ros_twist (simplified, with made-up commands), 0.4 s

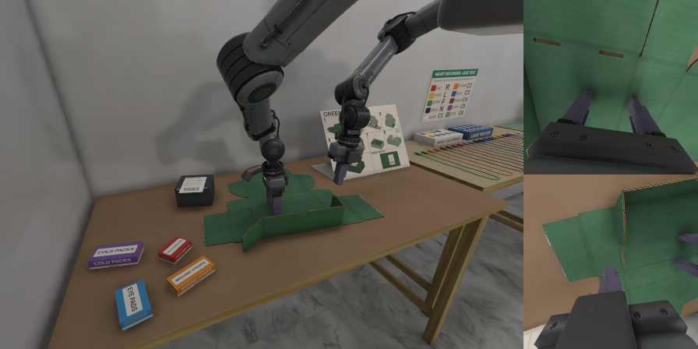R 323 -17 97, 5 12 -99, 42 90 13, 0. L 437 164 15, -2 -4 -100, 90 -43 0, 65. Base. Camera -110 644 461, 72 -56 -41, -62 -78 -1

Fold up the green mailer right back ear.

right_twist: {linear: {x: 0.090, y: -0.148, z: -0.091}, angular: {x: -0.28, y: 0.12, z: 0.00}}
right_gripper: {position: 0.000}
left_twist: {linear: {x: 0.000, y: 0.000, z: 0.000}, angular: {x: 0.00, y: 0.00, z: 0.00}}
left_gripper: {position: 0.066}
cmd_vel: {linear: {x: 0.000, y: 0.000}, angular: {z: 0.000}}
